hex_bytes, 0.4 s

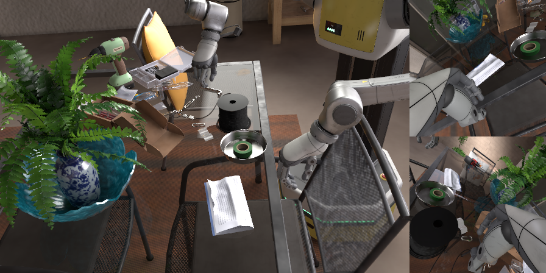R -44 694 1192, -1 100 0, -49 0 -87, 18, tips 16 25 122, 18 72 123, 7 47 80, -11 43 71. L 182 716 724, 13 99 1, 99 -13 6, 17, tips 16 -34 134, 25 -67 136, 7 -67 136, -11 -67 131. Camera 1554, -5 61 79, 100 8 0

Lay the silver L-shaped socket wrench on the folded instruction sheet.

6003E28A48087F9821DDD8038138008058118038018057FB80080180D800800800800800800D74800800800800800800800800800800800800
